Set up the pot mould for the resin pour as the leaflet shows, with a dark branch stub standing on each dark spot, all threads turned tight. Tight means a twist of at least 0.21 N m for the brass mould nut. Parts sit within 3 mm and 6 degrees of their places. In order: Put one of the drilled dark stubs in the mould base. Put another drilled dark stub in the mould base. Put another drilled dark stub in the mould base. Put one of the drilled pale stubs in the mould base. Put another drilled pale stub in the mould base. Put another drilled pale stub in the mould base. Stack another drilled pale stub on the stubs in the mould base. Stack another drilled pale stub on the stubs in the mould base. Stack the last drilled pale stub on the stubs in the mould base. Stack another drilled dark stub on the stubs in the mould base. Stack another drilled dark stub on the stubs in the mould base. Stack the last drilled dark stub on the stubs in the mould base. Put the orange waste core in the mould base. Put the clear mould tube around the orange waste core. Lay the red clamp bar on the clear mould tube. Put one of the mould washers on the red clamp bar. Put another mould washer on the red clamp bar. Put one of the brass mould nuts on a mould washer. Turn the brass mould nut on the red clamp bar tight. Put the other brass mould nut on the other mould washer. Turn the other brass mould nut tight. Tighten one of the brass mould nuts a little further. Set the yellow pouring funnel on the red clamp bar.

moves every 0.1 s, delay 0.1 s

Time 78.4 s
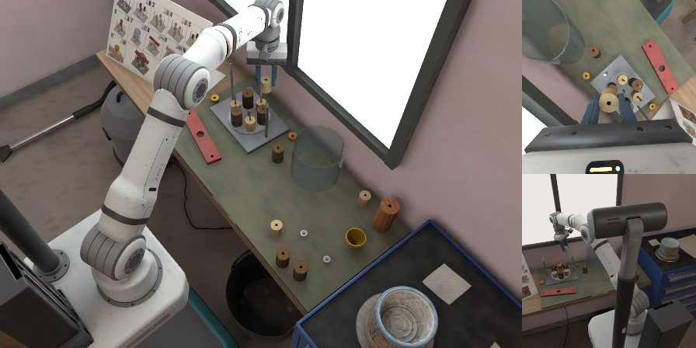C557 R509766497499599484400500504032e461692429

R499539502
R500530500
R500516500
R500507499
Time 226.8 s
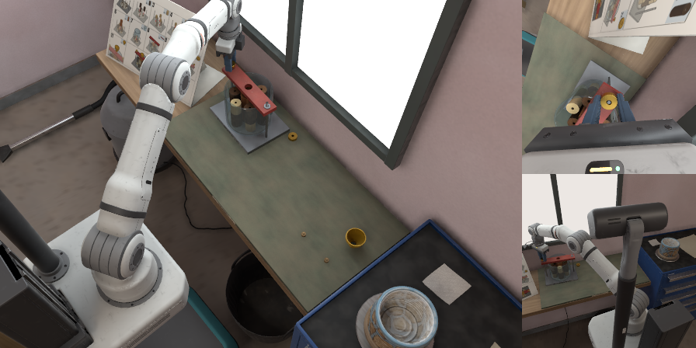C557 R482776526500600499538501592029e450701442

R500500500500560500500
R500500500500559500500
R500500500500553500500
R500500500500544500500
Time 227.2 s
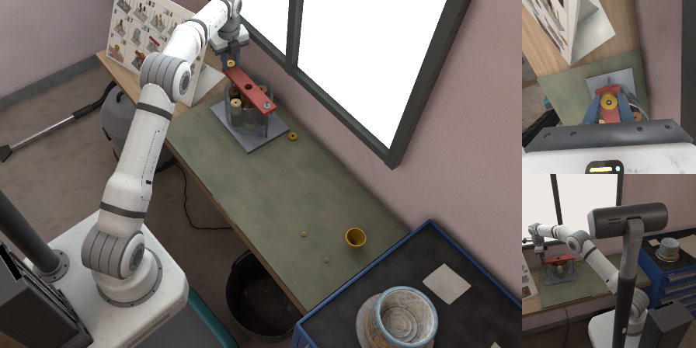C557 R482776526500600499594500535029e450701442

R500500500500527500500
hold
R500500500500502500500
hold
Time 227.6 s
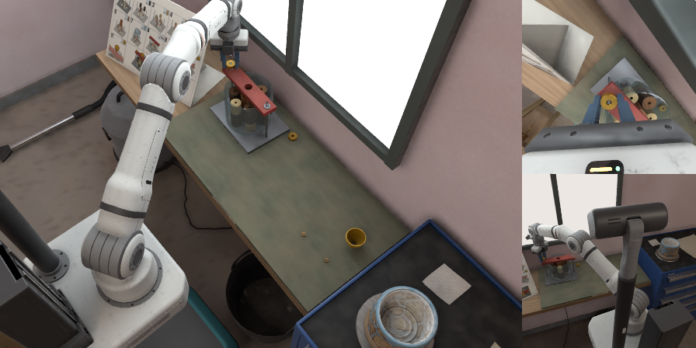C557 R482776526500600499600500494029e450701442

hold
R500500500500500500510
R500500500500497500508
R500500500500483500500
R500500500500468500500
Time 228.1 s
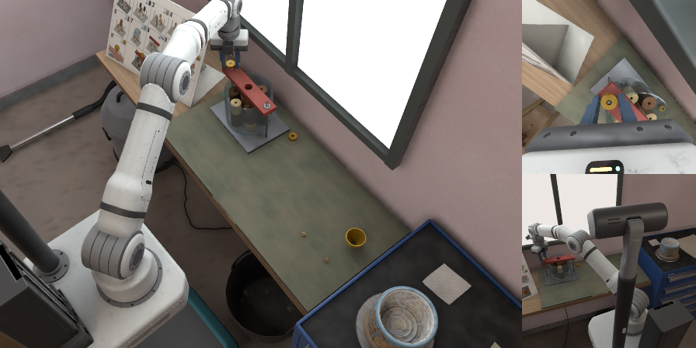C557 R482777526500600499600500495033e450701442

R500500500500454500500
R500500500500446500500
R500500500500441500500
R500499500500440500500
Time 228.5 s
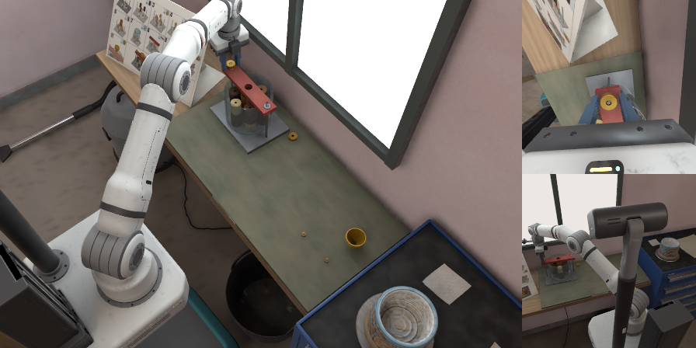C557 R482777527500600499582500558037e450701442

R499499499500440500500
R500499499500440500500
R500500500500440500500
R500500500500440500500
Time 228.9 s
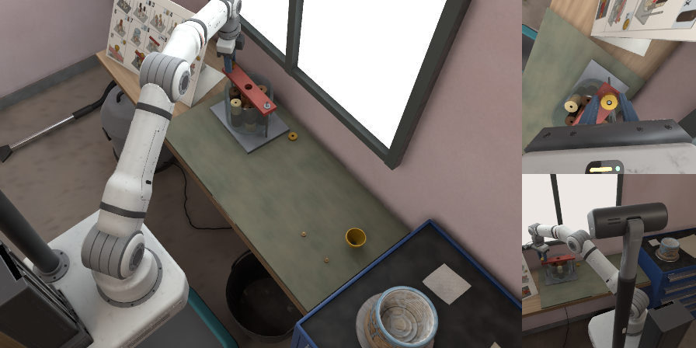C557 R482777526501600499523501597037e450700441

R500500500500440500500
R500499500500440500500
R500499500499440500500
R500500500499440500500
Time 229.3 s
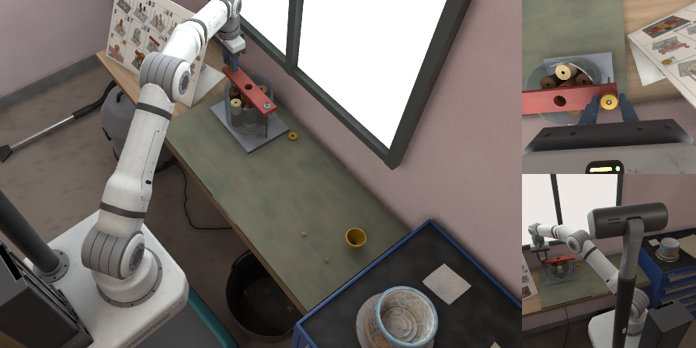C557 R482776526501600499444501583037e450700441

R500500500500440500500
R500500499500440500500
R500500499500440500500
R499500500500440500500
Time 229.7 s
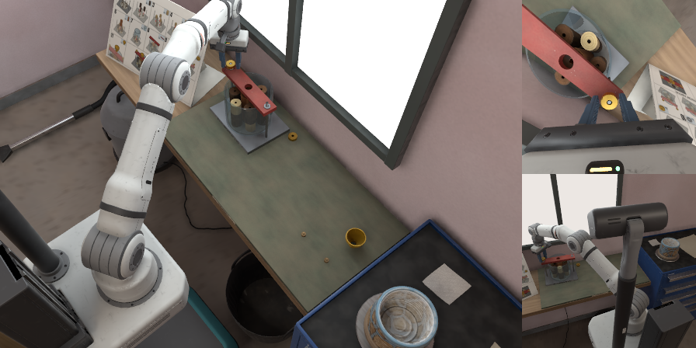C557 R482777526501600499400501504037e450700441

R500500500500440500500
R500499500500440500500
R500499500500440500500
R500500500500442500500
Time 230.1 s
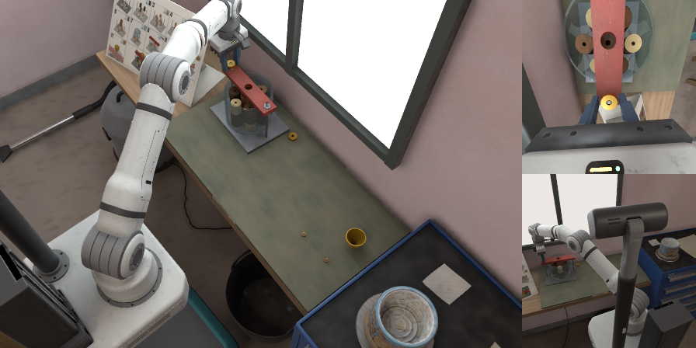C557 R482777527500600499429500429037e450700441

R500500500500447500500
R500500500500456500500
R500500500500473500500
hold
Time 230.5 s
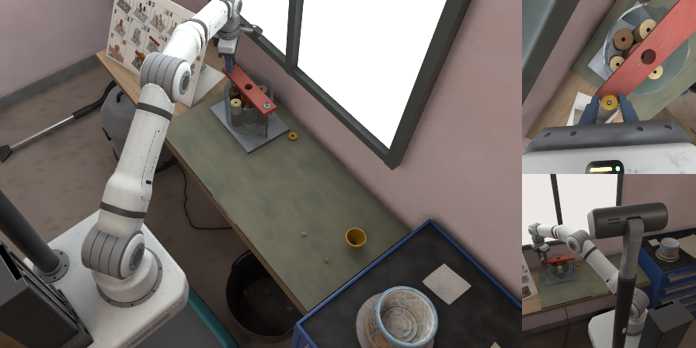C557 R482777527500600499489499401037e450700441

hold
hold
R500499500500500500483
R500499500500503500500
R500499500500516500500
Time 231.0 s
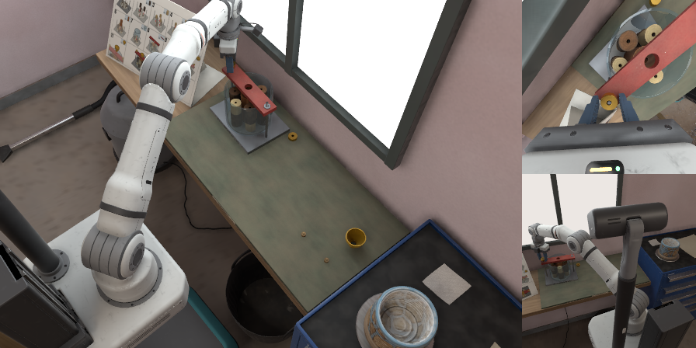C557 R482777527500600499493499400037e450700441

R499500500500532500500
R499500500500547500500
R499500500500555500500
R500500500500559500500
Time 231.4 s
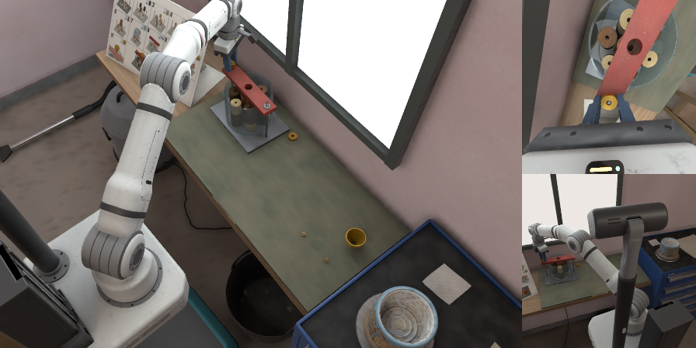C557 R482777526500600499457499410029e450700441

R500500500500560500500
R500500500500560500500
R500500501500560500500
R500500501500560500500
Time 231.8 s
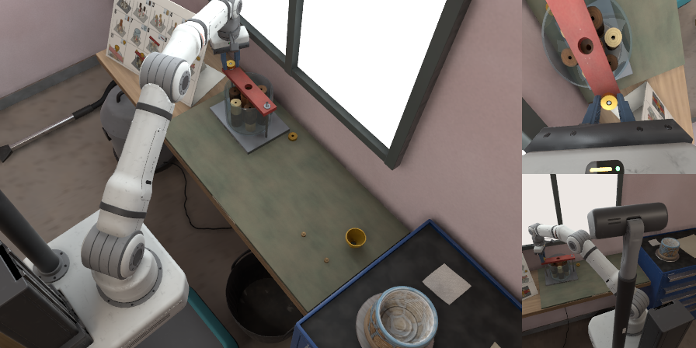C557 R482777526500600499402500480029e450700441

R500500501500560500500
R500500501500560500500
R500500500500560500500
R500500500500560500500
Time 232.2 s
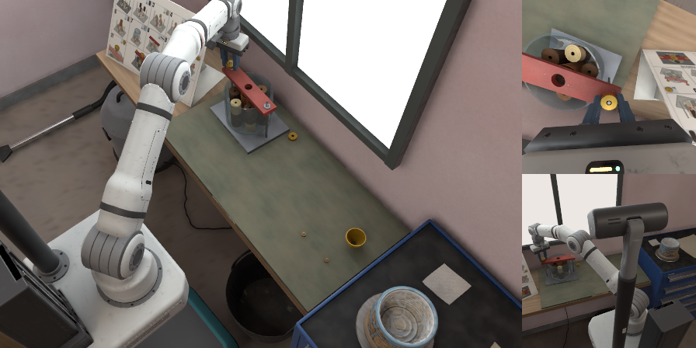C557 R482777526500600499419501558029e450700441

R500500500500560500500
R500500500500560500500
R501500500500560500500
R501500500500560500500
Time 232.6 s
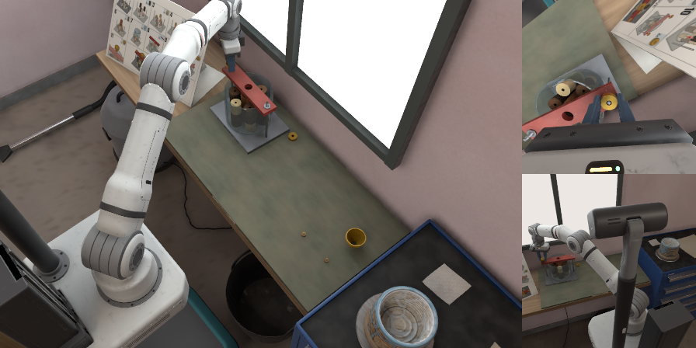C557 R481777526500600499488501599029e450700441

R501500500499560500500
R501500500499560500500
R500500500500560500500
R500500500500560500500
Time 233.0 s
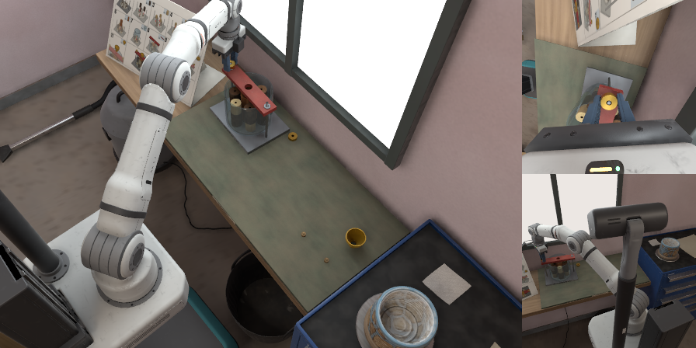C557 R482777527500600499565501576029e450701442

R500500500500559500500
R500500499500553500500
R500500499500544500500
R500500499500527500500
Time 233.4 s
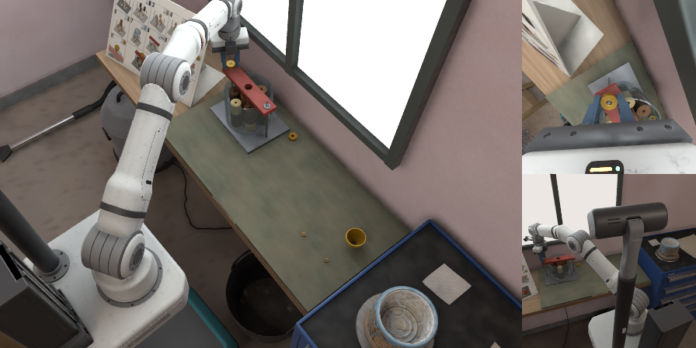C557 R482777527500600499600500510029e450701442

hold
R500500499500502500500
hold
hold
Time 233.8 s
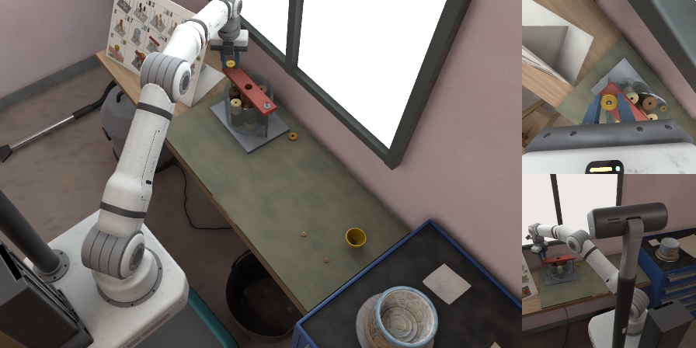C557 R482777527500600499600500493029e450701441

R500500499500499500510
R500500499500496500508
R500500499500483500500
R500500500500468500500
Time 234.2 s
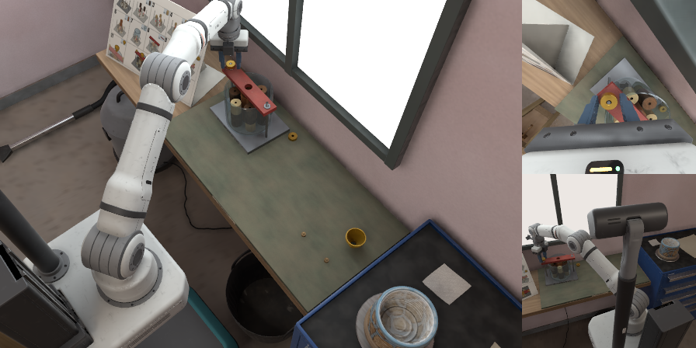C557 R482777526500600499600500497039e450700441

R500500500500454500500
R500500500500445500500
R500499500500441500500
R500499500500440500500
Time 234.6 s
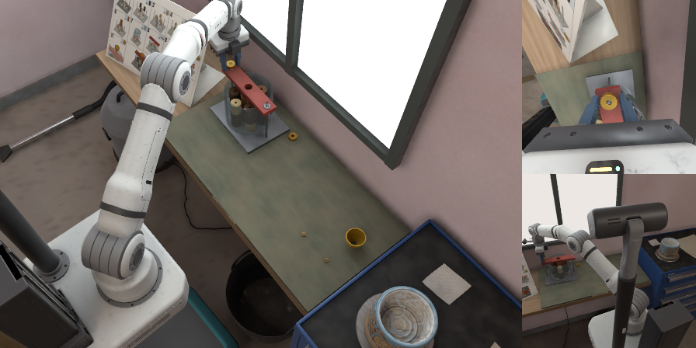C557 R482777526500600499581501558037e450701442

R499500500500440500500
R499500500500440500500
R500500500500440500500
R500499500500440500500
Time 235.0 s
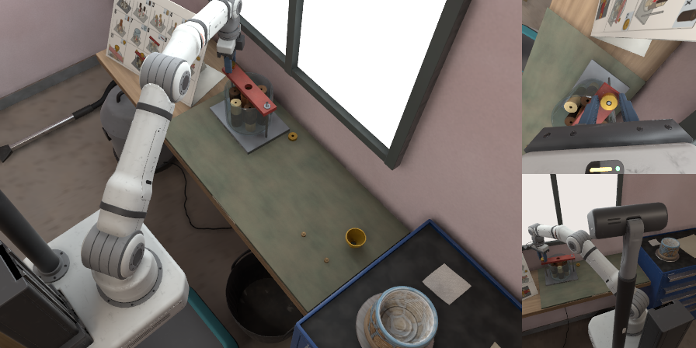C557 R482777527500600499513501599037e450701442

R500500499500440500500
R500500500500440500500
R500500500500440500500
R500499500500440500500
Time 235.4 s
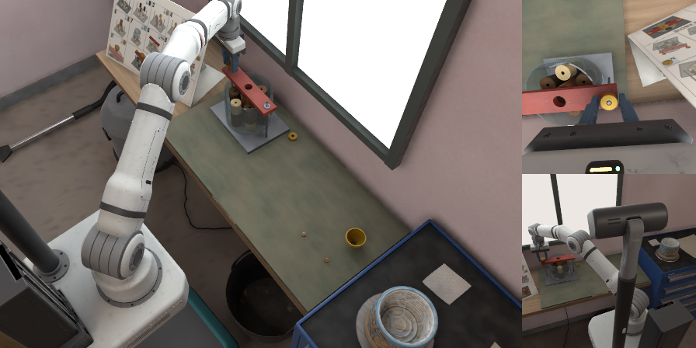C557 R482777527501600499435501576037e450701442

R500499499500440500500
R500499500500440500500
R500500500500440500500
R500500500500440500500
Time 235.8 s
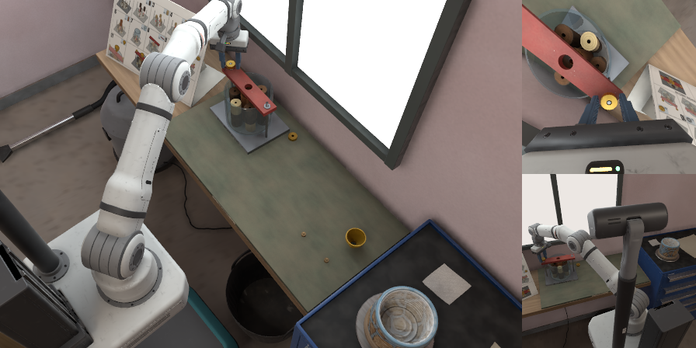C557 R482777527500600499400501504037e450700441

R500500500500441500500
R500500500500441500500
R500500500500440500500
R500500500500441500500
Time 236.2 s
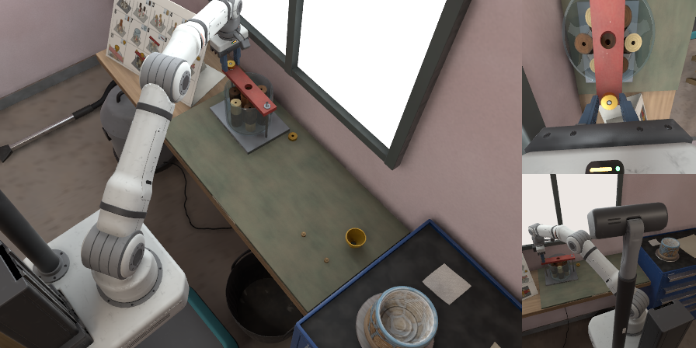C557 R482777527500600499429500430037e450701442

R500499499500447500500
R500500500500456500500
R500499500500473500500
hold
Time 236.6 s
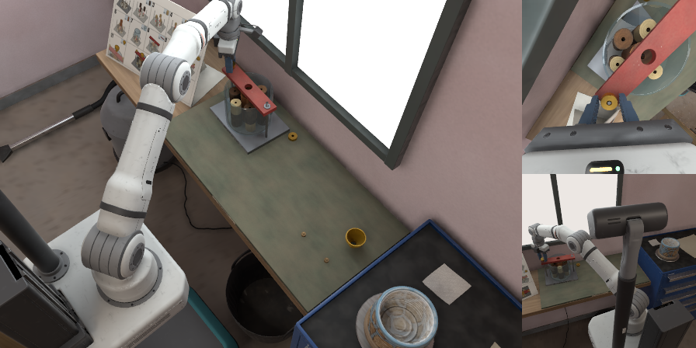C557 R482777527500600499489499401037e450701442

hold
hold
R499500499500500500483
R499500500500503500500
R500500500500516500500
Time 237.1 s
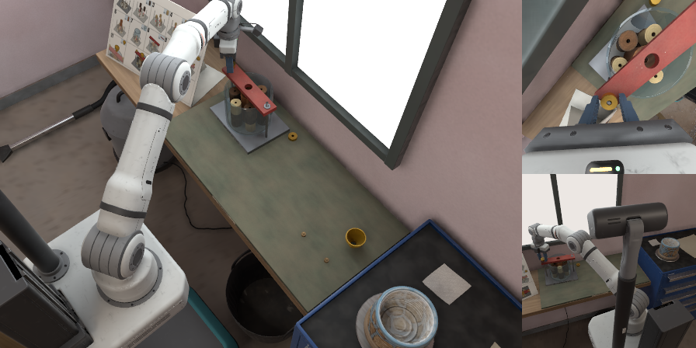C557 R482777527500600499493499400037e450701442

R500500500500532500500
R500500500500546500500
R500500500500555500500
R500500500500559500500
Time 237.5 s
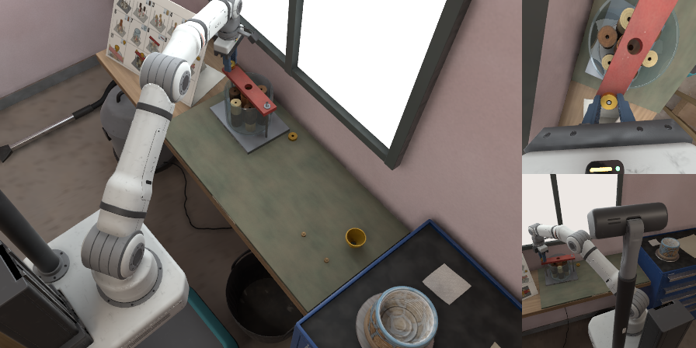C557 R482777527500600499449499414029e450701442

R500500500500560499500
R500500500500559499500
R500500500500559500500
R500500500500560500500
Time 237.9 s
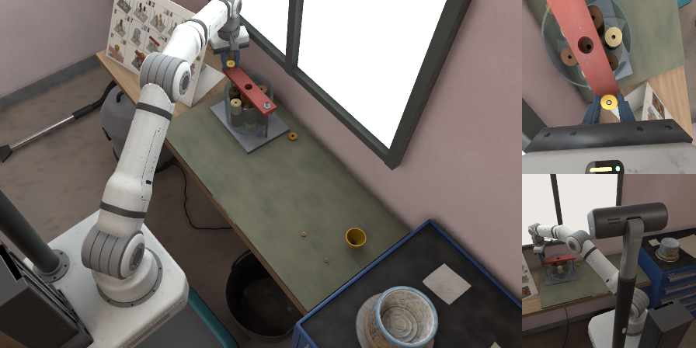C557 R482777527500600499405500469029e450701442

R500500500500560500500
R500500500500560500500
R500500500500560500500
R500500500500560500500
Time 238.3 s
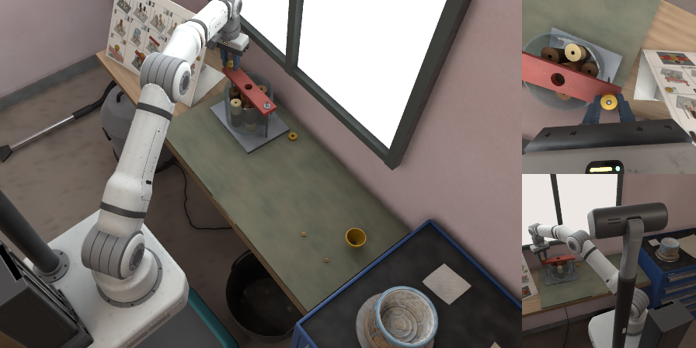C557 R482777527500600499413501549029e450701442

R500500500500559500500
R500500500500559500500
R500500500500560500500
R500500500500560500500
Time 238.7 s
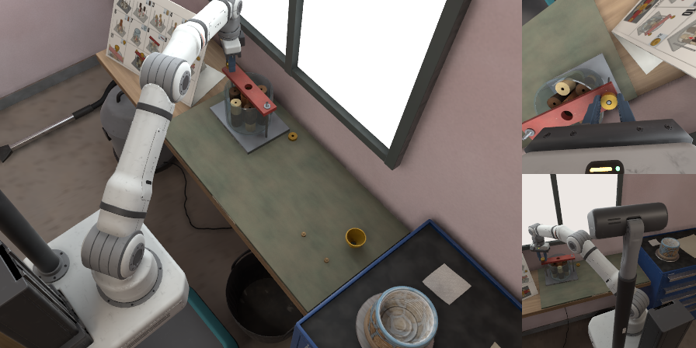C557 R482777526500600499476501597029e450701442

R500500500499560500500
R500500500499560500500
R500500500500558500500
R500500500500553500500
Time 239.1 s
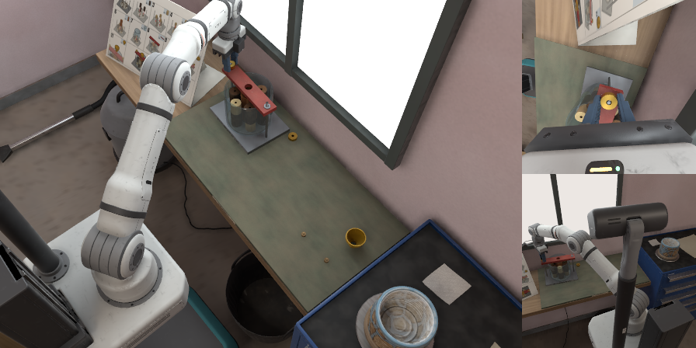C557 R482777526500600499564501577029e450701442

R500500500500544500500
R500500500500527500500
hold
hold
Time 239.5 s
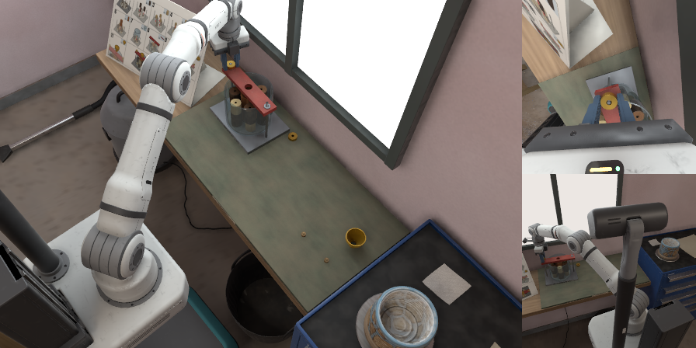C557 R482777526500600499593500536029e450701442

hold
R500500500500500500512
hold
hold
hold
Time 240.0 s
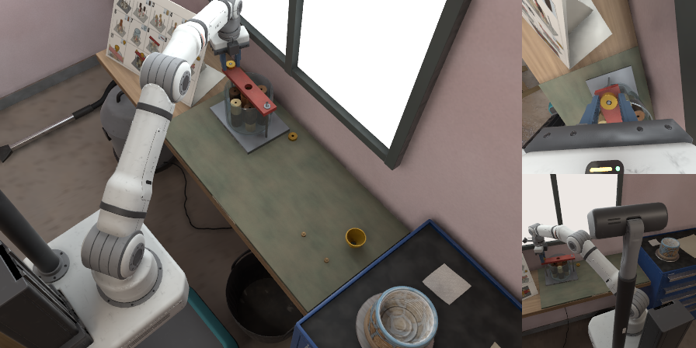C557 R482777526500600499593500536038e450701442

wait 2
R500494500
R500484500
R504470496500497500500
R511458488499492500500
